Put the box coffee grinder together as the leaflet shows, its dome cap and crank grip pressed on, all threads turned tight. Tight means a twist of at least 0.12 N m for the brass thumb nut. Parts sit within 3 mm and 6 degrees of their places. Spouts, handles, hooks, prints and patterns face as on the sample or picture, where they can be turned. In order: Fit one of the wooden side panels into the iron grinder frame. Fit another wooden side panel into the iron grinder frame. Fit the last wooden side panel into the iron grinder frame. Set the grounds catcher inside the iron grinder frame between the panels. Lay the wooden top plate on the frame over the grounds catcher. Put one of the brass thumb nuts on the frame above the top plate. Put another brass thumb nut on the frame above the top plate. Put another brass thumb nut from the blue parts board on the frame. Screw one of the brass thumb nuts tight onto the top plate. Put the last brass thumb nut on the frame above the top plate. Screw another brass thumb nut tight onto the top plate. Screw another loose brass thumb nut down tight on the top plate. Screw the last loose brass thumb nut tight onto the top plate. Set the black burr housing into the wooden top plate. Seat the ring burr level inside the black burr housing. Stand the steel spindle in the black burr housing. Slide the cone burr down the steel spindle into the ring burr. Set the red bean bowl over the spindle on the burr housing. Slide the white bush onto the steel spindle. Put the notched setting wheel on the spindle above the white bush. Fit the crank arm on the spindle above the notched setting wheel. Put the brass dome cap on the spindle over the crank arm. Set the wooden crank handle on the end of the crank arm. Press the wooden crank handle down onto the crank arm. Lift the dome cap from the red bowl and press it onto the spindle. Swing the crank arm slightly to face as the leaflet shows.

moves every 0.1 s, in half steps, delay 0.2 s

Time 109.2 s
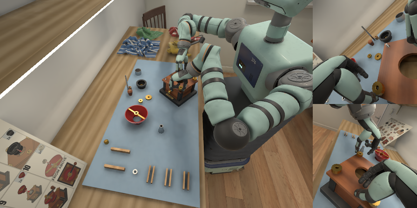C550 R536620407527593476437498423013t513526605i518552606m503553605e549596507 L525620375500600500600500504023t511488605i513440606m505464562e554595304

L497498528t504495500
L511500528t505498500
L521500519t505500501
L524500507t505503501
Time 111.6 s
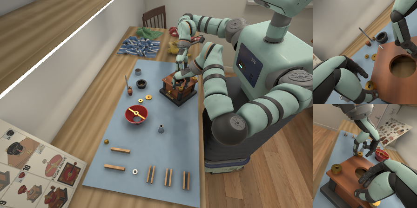C550 R536620407527593476437498423013t513526605i518552606m503552605e549596507 L527620378500600500600500504020t513484604i513440606m505464562e553592306

L478500491t500491499e502518498
L474500497e500516504
L474498507t503492499e494512512
L479498519e489508522
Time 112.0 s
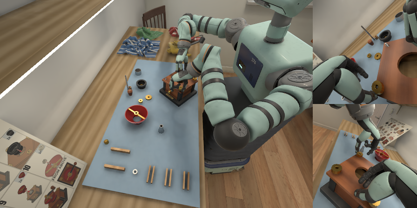C550 R536620407526593476437498423013t513526605i518552606m503552605e549596507 L525620375500600500600500504020t510485604i513440606m505464562e554595304

L489498524t502501501
L503498526t501505501
L515500522t500505501
L522498513
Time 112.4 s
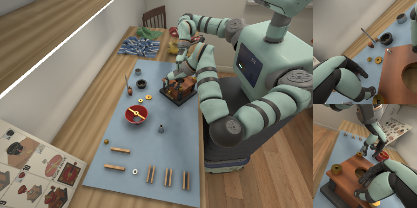C550 R536620407527593476437498423013t513526605i518552606m503552605e549596507 L520620378500600500600500504012t513477604i513440606m505464562e553596308

L526500503t499503500
L524500493t499505501
L520498487t498506501
L515498481t496506501
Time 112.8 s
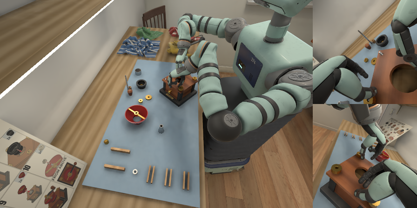C550 R536620407527593476437498423013t513526605i518552606m504552605e549596507 L524620382500600500600500504014t515478604i513440606m505464562e551593310

L507500478t494505500
L497500476t494503500e511516484
L489500478t494500499
L483500483t495498499
